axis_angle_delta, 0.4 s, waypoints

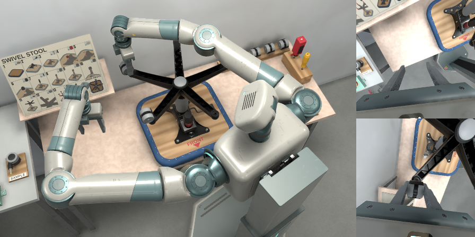R 729 132 402, 1 4 -100, -97 23 0, 48. L 546 413 408, 0 0 -100, -52 -86 0, 74. Base. Camera -286 512 1784, 42 -26 -87, -58 -82 -4

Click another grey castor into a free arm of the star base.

right position: -0.1 0.1 0.9; rotation: -1.00 0.06 0.05 0.1; gripper: 6.4
left position: -0.1 0.0 0.0; rotation: 0.98 -0.17 -0.10 0.1
base: 0.0 0.0 0.0
